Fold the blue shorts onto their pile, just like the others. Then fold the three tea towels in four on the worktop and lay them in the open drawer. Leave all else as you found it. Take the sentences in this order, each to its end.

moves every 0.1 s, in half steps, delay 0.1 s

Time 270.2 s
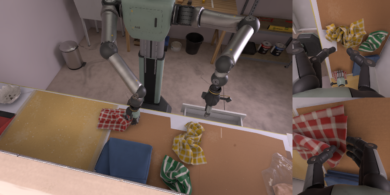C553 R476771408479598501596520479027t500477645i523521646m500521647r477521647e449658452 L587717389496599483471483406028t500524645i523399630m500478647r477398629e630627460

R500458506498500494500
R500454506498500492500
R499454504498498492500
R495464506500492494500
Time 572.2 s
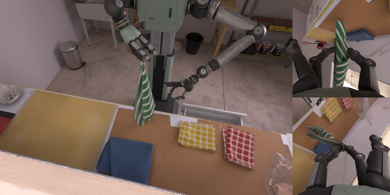C553 R497634407548579461551439440000t500494644i523578645m500507649r477587642e417601489 L546732429426555461546500411030t500525645i523397629m500477647r477398629e658649481

R495498506514524485500 L494506502
R493498506516524485500 L494506502
R493498506516524485500 L497506503
R495498506517524487500 L499506502
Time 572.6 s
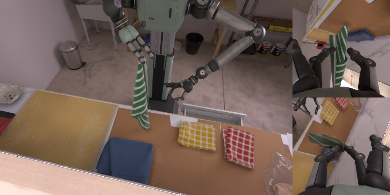C553 R496634408549578461532442425000t500494644i523578645m500507649r477587641e415603489 L545734429426555461546500411030t500525645i523397629m500477647r477398629e658650480

R496500507517524487500e501496502 L499506502498500501500
R498498507517524487500e498490507 L496506501
R495498506517524487500 L496504501
R495500506517524487500 L497504503
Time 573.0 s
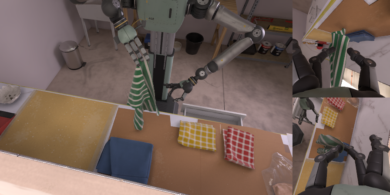C553 R496634408550578463509452413000t500495644i523578645m500507649r477587641e415603490 L545736428425554461546500411030t500525645i523397629m500477647r477398629e657652479

R493502506517524487500 L497506503
R493500506514524485500 L496506501501500502500
R495500506515522487500 L496506501
R495500506515520487500 L497504503
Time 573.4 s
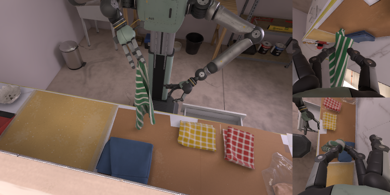C553 R495635409551577463491462408000t500495644i523578645m500507649r477587641e414605490 L545737428425554461546500411030t500525645i523397629m500477647r477398629e656652479

R497498505514518490500 L497504503
R495500506512518490500 L499504502
R497500505510516491500 L499502502498500501500
R497500505508514493500 L497502503
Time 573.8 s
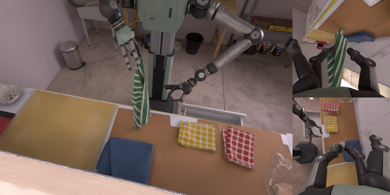C553 R494635409553577464474474407000t500495644i523578645m500507649r477587641e413607489 L544739428425553461546500411030t500525645i523397629m500477647r477398629e656653478

R497500505507510494500e499498502 L497502503
R497500505507508494500
R497498505505508496500 L499500502
R499498504503506497500
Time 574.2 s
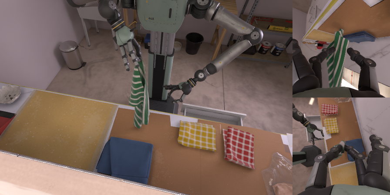C553 R494635409553577464466480408000t500495644i523578645m500507649r477587641e412607490 L544739428425553461546500411030t500525645i523397629m500477647r477398629e655654478

L499500502
hold
hold
hold
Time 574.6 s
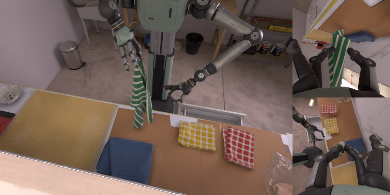C553 R494635409553576464465481408000t500495644i523578645m500507649r477587641e412607490 L544739428425553461546500411030t500525645i523397629m500477647r477398629e655654478

hold
hold
hold
hold
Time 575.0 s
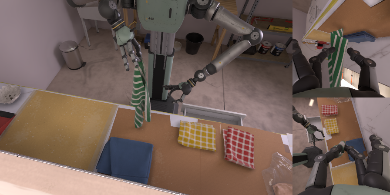C553 R494635409553576464465481408000t500495644i523578645m500507649r477587641e412607490 L544739428425553461546500411030t500525645i523397629m500477647r477398629e655654478

hold
hold
hold
hold
